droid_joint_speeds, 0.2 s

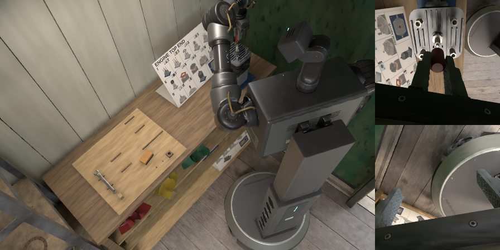R joints 17 28 -123 58 0 -25 -136, 107 -322 537, 0 0 -100, -97 26 0, 110. L joints 115 -8 -120 61 -72 37 -99, 603 17 1207, 0 0 -100, -98 -21 0, 19. Torso joints 889. Base. Camera -494 492 2332, 52 -7 -85, -28 -96 -9

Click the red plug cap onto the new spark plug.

[0.00, 0.00, 0.00, 0.01, -0.01, -0.01, 0.00, 0.00, -0.05, 0.03, 0.00, 0.04, 0.04, -0.07, 0.02, 0.88, 0.000, 0.000, 0.000, 0.00]
